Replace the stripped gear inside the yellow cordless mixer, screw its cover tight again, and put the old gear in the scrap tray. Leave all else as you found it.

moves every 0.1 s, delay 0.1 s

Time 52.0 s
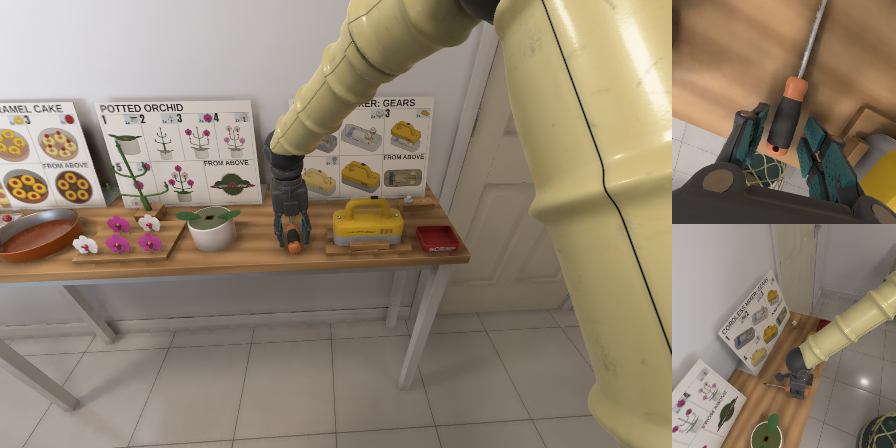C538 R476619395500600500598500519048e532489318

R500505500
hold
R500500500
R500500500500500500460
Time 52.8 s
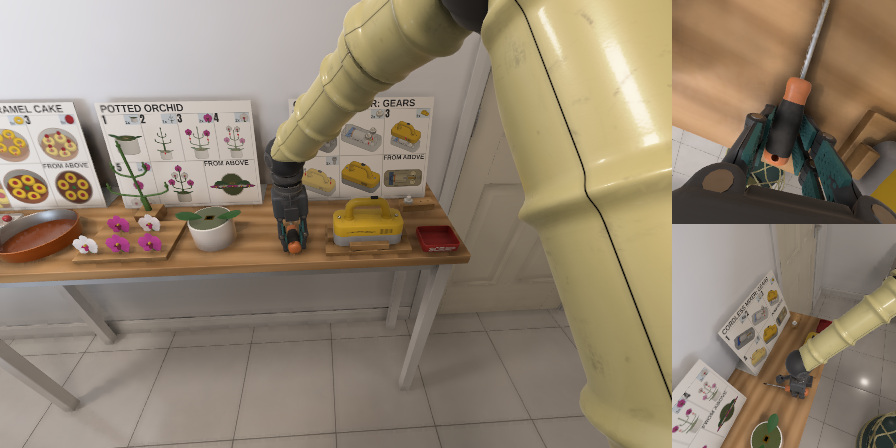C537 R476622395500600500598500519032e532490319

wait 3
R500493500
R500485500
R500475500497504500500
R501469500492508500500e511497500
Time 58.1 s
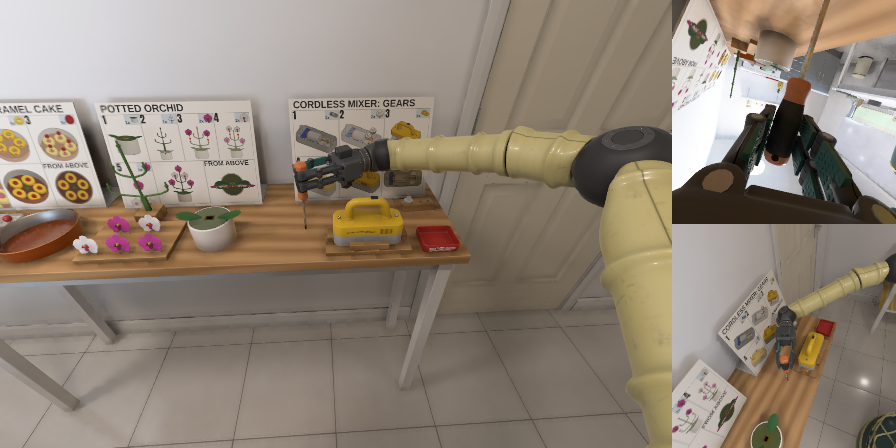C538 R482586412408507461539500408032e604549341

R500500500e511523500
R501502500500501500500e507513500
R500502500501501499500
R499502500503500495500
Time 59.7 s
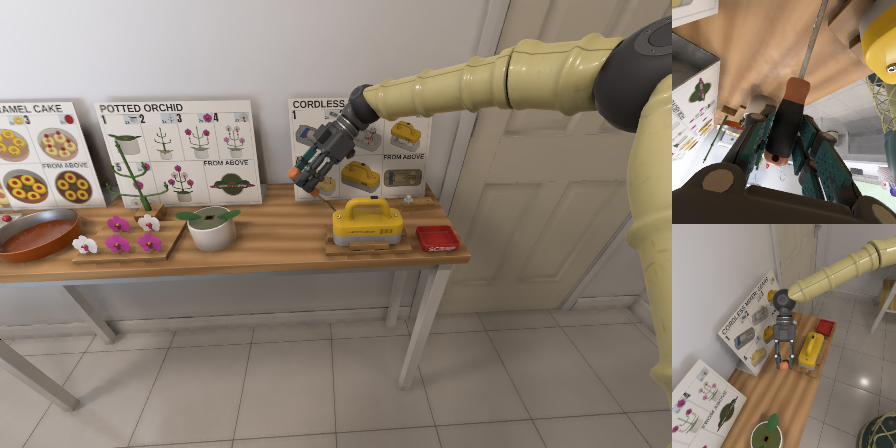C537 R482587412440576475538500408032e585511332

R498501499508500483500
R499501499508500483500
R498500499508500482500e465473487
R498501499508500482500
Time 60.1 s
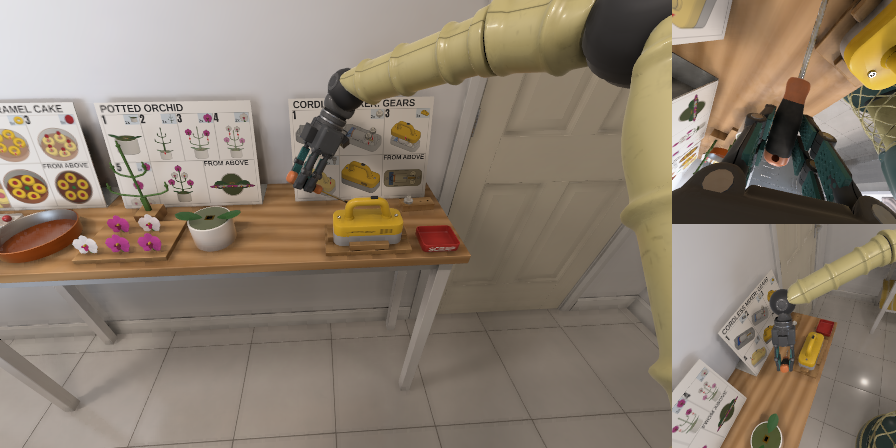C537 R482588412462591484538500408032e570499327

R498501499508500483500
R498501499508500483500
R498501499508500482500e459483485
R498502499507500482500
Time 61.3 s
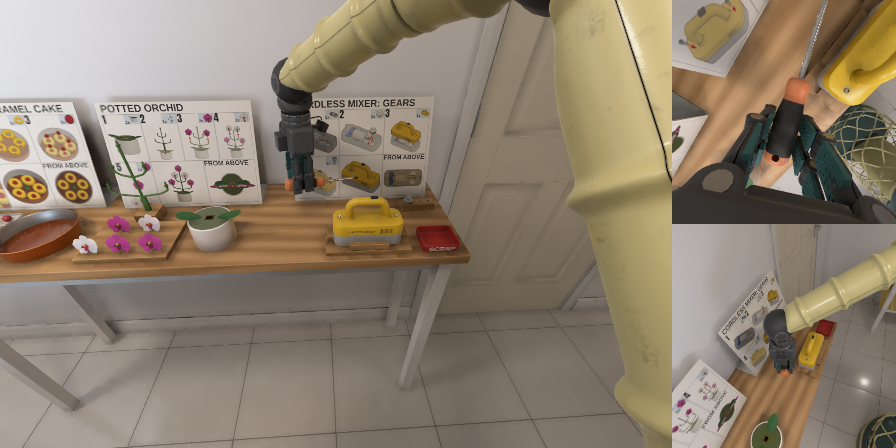C538 R481589411500600500538500408032e542487317

hold
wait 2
R500499500498500504500
R501498500496500509500
R503496501493500516500
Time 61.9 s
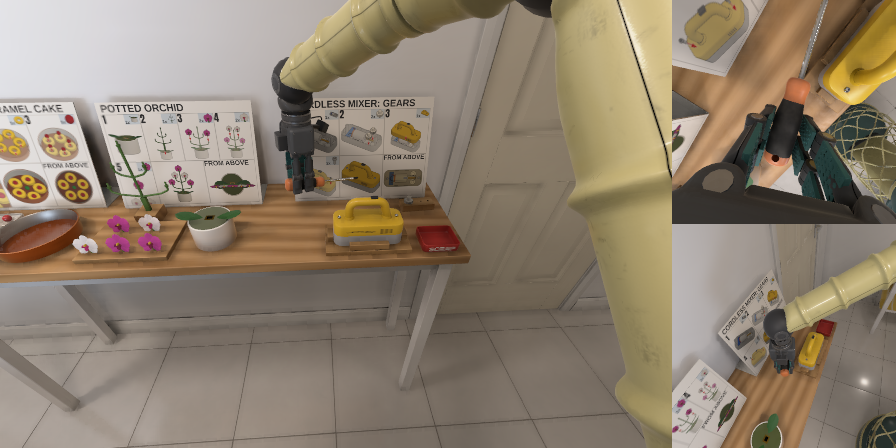C537 R481589411496600498538500408032e547488319

R503495501491500521500
R503495501490500523500e559527521
R502495501490500523500
R503494501489500523500
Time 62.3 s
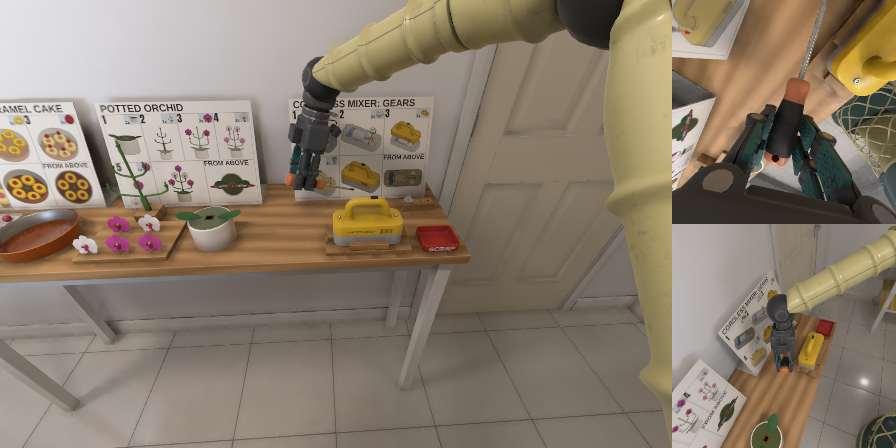C538 R482587412467593487538500408032e569498326

R503494501489499524500
R503495501490500524500
R503495502490500524500
R503495501489500524500
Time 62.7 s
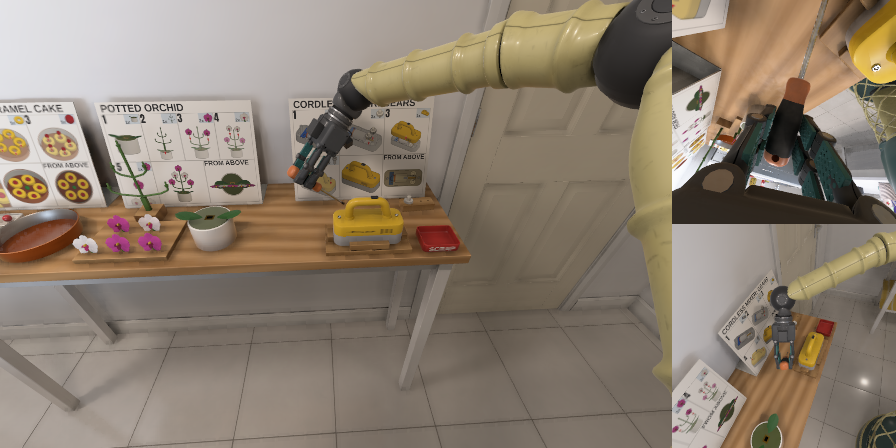C538 R483585412438574475538500408032e588514332

R504496501489500524500e537551515
R504497502489500524500e534553513
R505498502490500524500
R505499502490500524500
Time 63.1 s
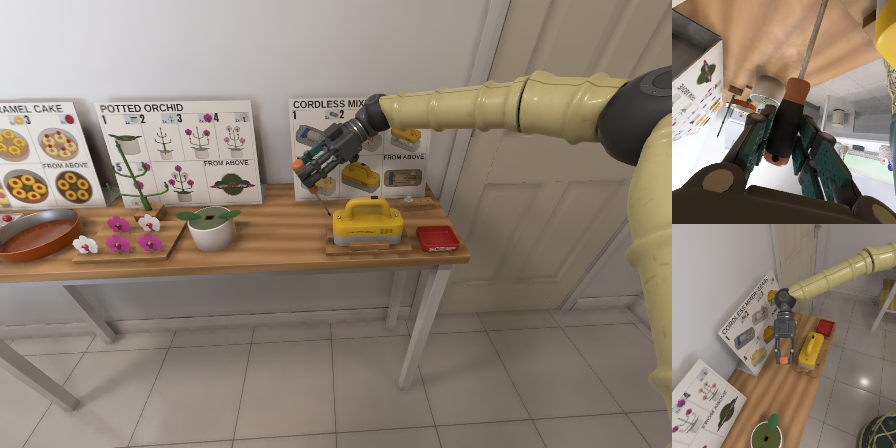C538 R484583413417544466538500408032e602535337

R505499502490500523500
R505499502490500522500
R505501502491500520500
R502504501494500514500
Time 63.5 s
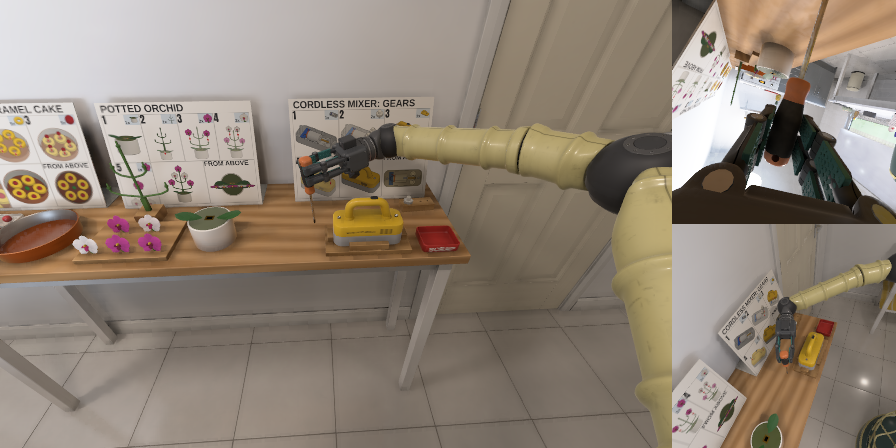C538 R486583413408511462538500408032e609554340

R501506500
hold
hold
hold
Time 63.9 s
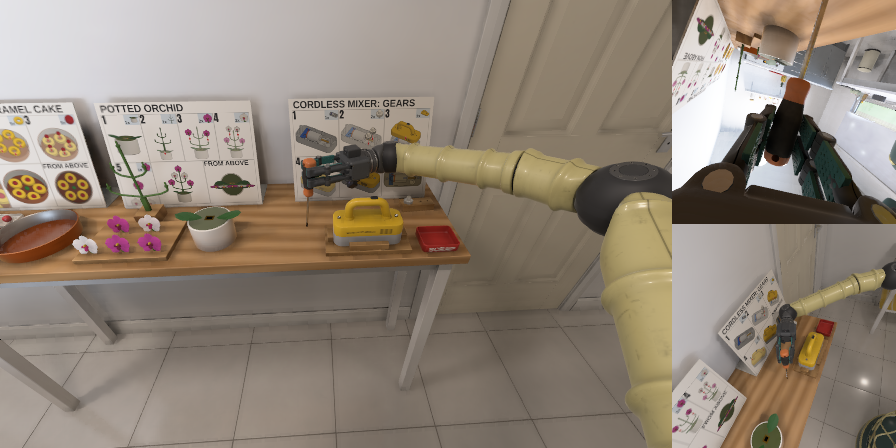C537 R487585414408501462538500408032e610559340

hold
R499501500500500501508
R499503500
R499505500
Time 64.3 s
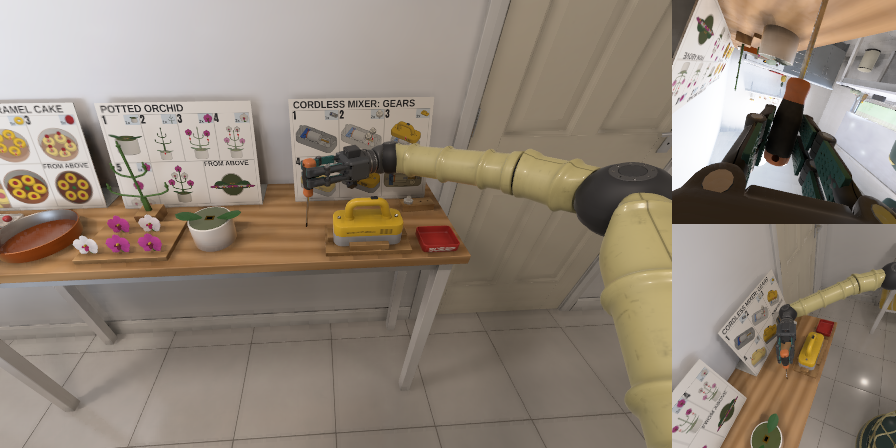C538 R487586414408500462538501408033e609560341

R500505500
R500505500
R500506500
R499500500
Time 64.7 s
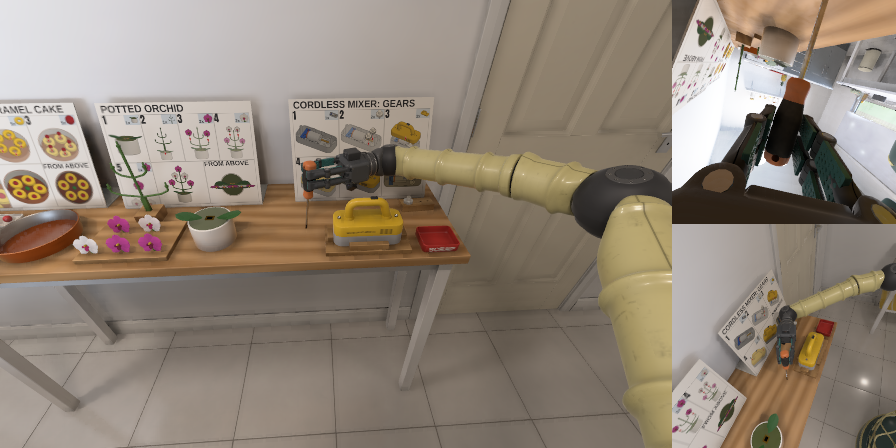C537 R487586414408500462538501408033e609561341

hold
hold
hold
hold
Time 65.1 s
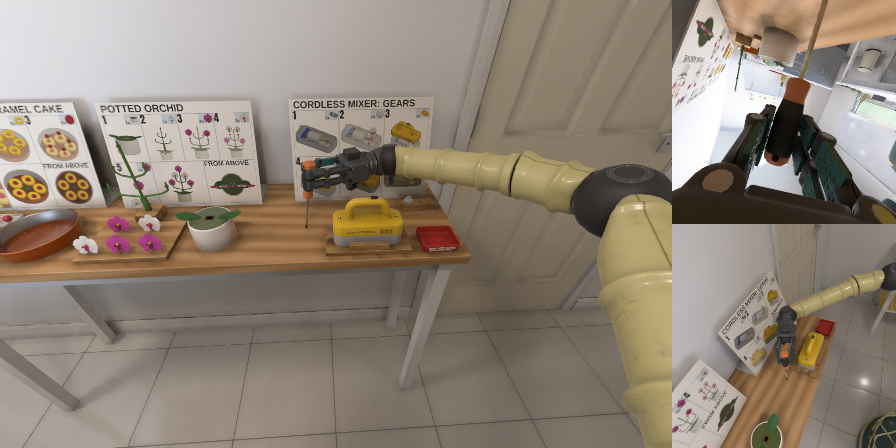C538 R487586414408500462538501408033e609560341

hold
R500501499499499499500
R500502500
R499503500501500496500
R499503500503500493500
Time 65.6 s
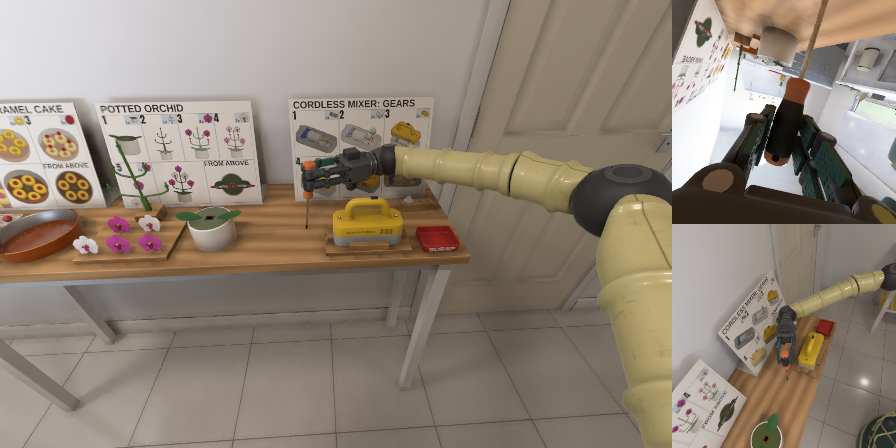C537 R487586414408503461539500408033e608559341

R499503499505500488500
R498503500506500484500
R498503499507500483500
R498503499508500483500
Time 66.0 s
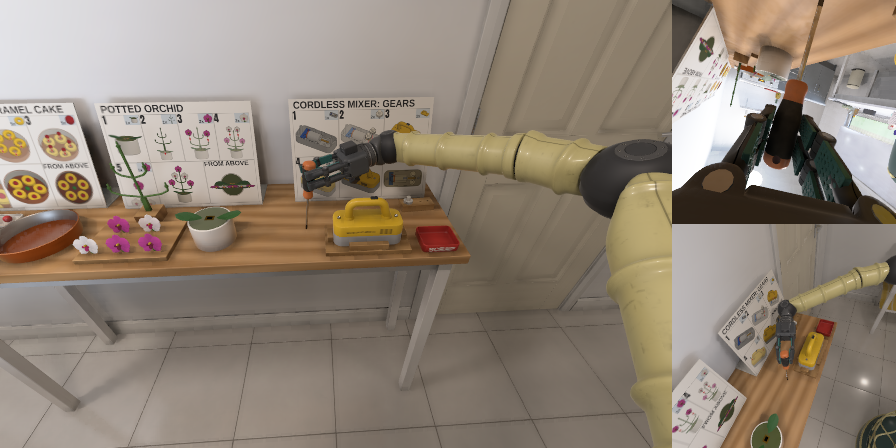C537 R486587414410523462539499408032e606546340

R498503500508500483500
R498503500507500483500
R497502499507499483500
R497502499508500483500e482467493
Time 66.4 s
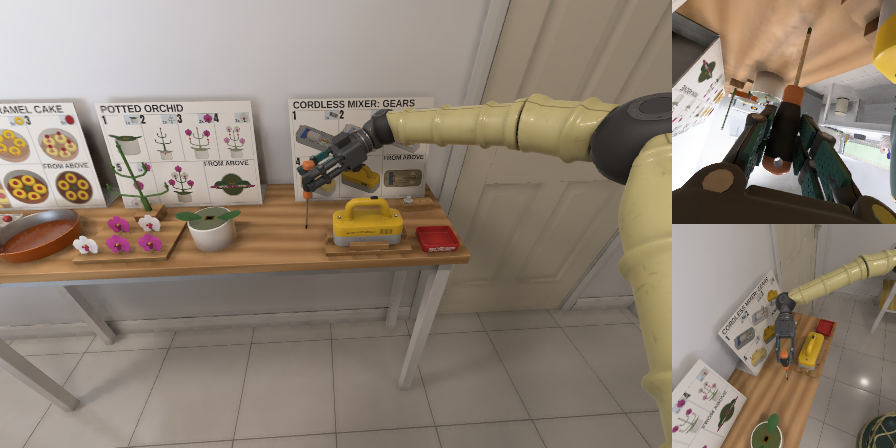C537 R486587414419548465539499408031e599531337

R497502499508500483500
R498502499507500483500
R496502498507500484500
R496502499508500484500
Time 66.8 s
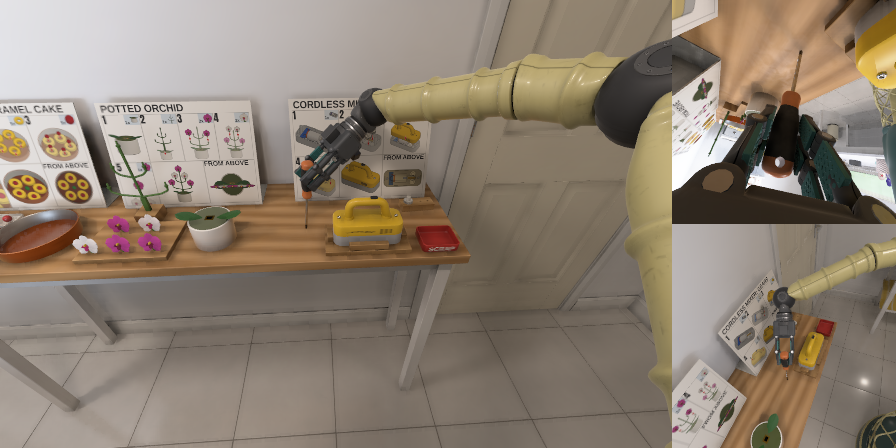C537 R485587413433569472539499408031e590517334

R496503499508500483500
R496503499507500483500
R496503498507499483500
R496504498508499483500
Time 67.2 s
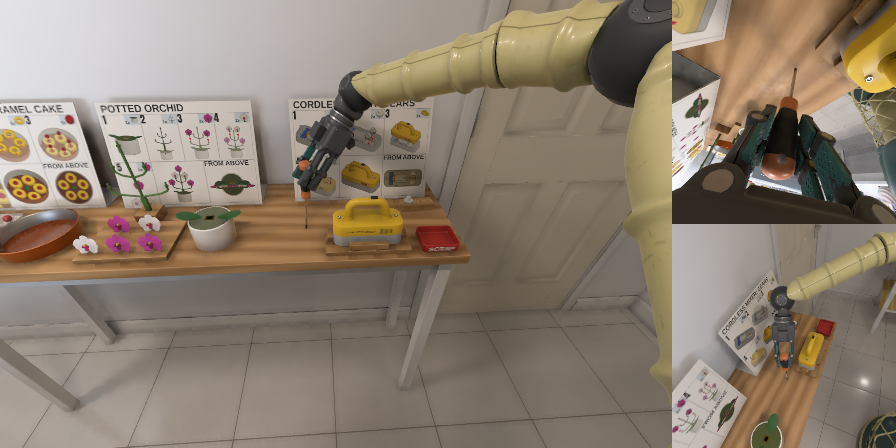C537 R484587413453586479539499408031e576504330

R495504498508500483500e464475488
R495504498508500483500
R494504498507500483500
R495504498507500483500
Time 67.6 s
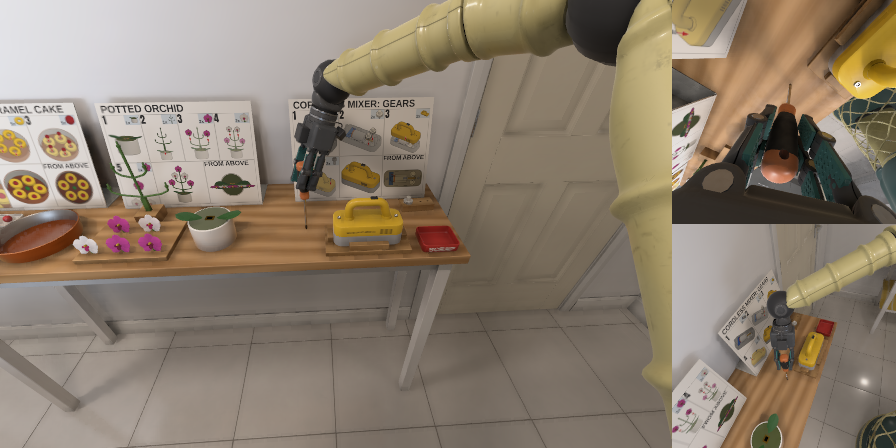C537 R483588413475596489539500408031e561494325

R494504498507500483500
R495504498507500484500
R496503499506500487500
R497503499504499492490
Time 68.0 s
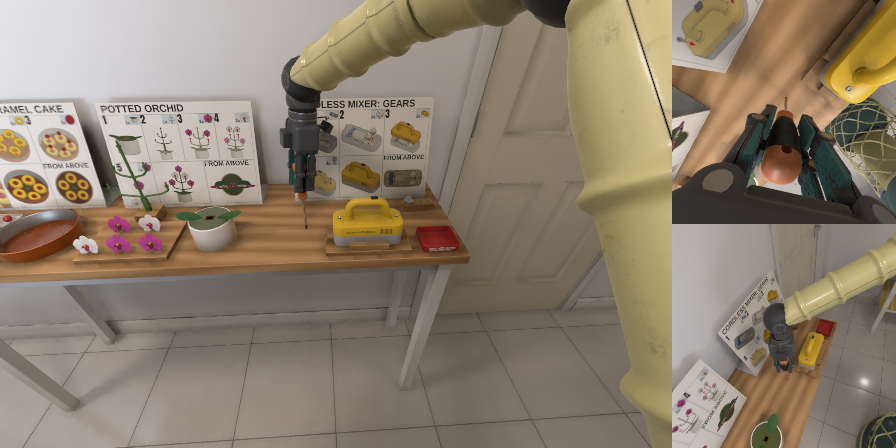C537 R481588412497600498538500408031e544488319

R499502499502500496500
hold
R500502500
hold
hold
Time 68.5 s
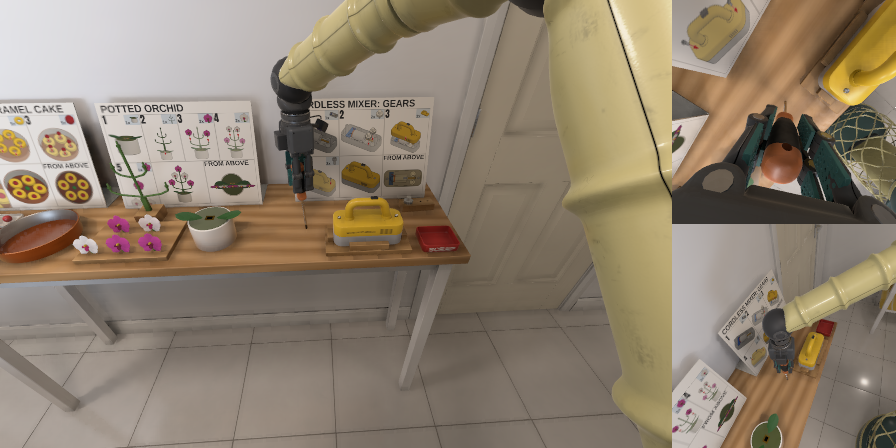C537 R481588412500600500538500408030e541487318

R500494500
R502484499500502500500e504495496
R512471493500517500500e505484484
R523463487500533500500e503473472
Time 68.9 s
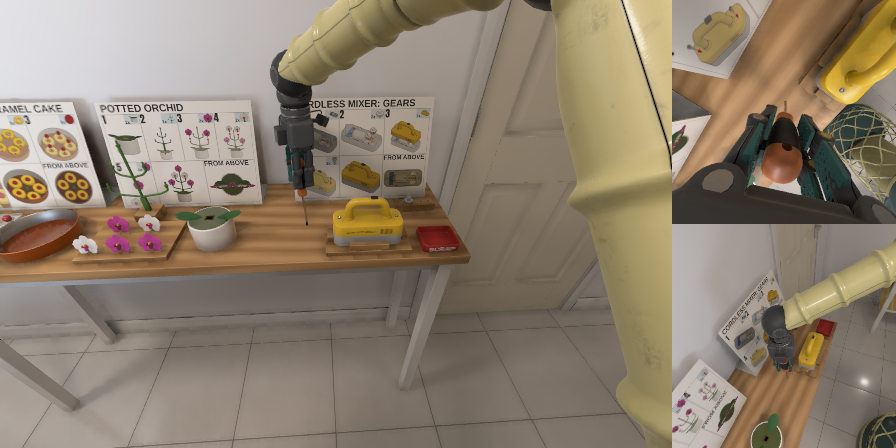C538 R483582411501600500529500404030e542484314

R530459483499541500500
R533460483499544500500
R536468482499546500500
R537476481500543500500e495476463
